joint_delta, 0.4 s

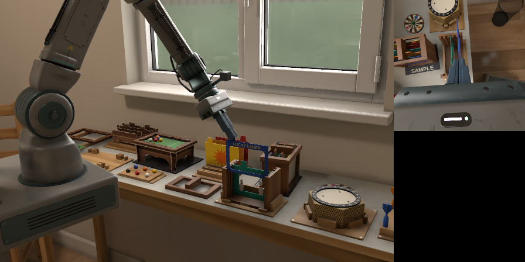R joints 4 25 -5 122 117 -34 120, 507 -183 211, 16 -55 -82, -96 -28 0, 1. Torso joints 535. Base. Camera -315 -993 578, 62 73 -29, 75 -66 -3

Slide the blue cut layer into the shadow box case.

R468575462507407550626499 B500500500
